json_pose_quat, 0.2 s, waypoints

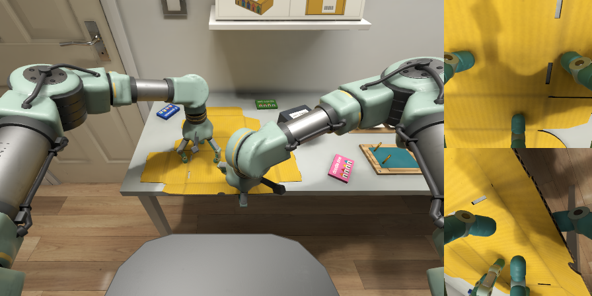R 430 -55 34, 36 -1 -93, -46 87 -19, 54, tips 0 -32 133, 35 20 135, -28 17 134. L 556 71 17, 1 -1 -100, -51 86 -1, 98, tips 0 57 147, 50 -28 146, -49 -28 147. Base. Head 0 47. Camera 97 0 532, 68 0 -73, 0 -100 0
{"right": {"position": [0.430, -0.055, 0.034], "rotation": [0.177, -0.254, 0.949, -0.051], "gripper": 0.054, "thumb": [0.000, -0.032, 0.133], "index": [0.035, 0.020, 0.135], "middle": [-0.028, 0.017, 0.134]}, "left": {"position": [0.556, 0.071, 0.017], "rotation": [0.003, -0.262, 0.965, -0.005], "gripper": 0.098, "thumb": [0.000, 0.057, 0.147], "index": [0.050, -0.028, 0.146], "middle": [-0.049, -0.028, 0.147]}, "base": [0.000, 0.000, 0.000], "head": [0.000, 0.821]}

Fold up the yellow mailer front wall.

{"right": {"position": [0.475, -0.054, 0.055], "rotation": [0.151, -0.254, 0.954, -0.039], "gripper": 0.039, "thumb": [0.000, -0.031, 0.133], "index": [0.027, 0.016, 0.134], "middle": [-0.026, 0.015, 0.132]}, "left": {"position": [0.555, 0.073, -0.007], "rotation": [0.001, -0.262, 0.965, 0.001], "gripper": 0.102, "thumb": [0.000, 0.056, 0.147], "index": [0.047, -0.033, 0.148], "middle": [-0.055, -0.035, 0.148]}, "head": [-0.002, 0.821]}
